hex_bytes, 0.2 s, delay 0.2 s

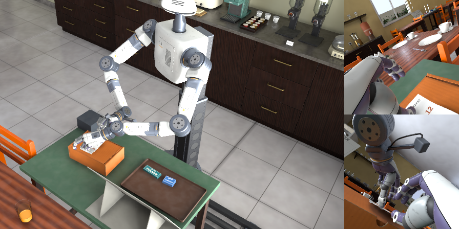R -298 1325 1487, -47 43 -77, -23 -90 -37, 19, tips 16 30 124, 23 64 125, 6 64 126, -10 40 66, -21 39 60. L -380 1329 1377, -51 86 3, 78 45 44, 61, tips 15 -9 124, 24 -85 125, 7 -86 125, -10 -40 66, -21 -39 60. Base. Camera 1445, 4 62 79, 100 -7 0

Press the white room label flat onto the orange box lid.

7857EA6D9800800800CC780080080080080080080080080080080080080080080080080080080080080034B8017F4800800800800800800800800800800800800800800800800
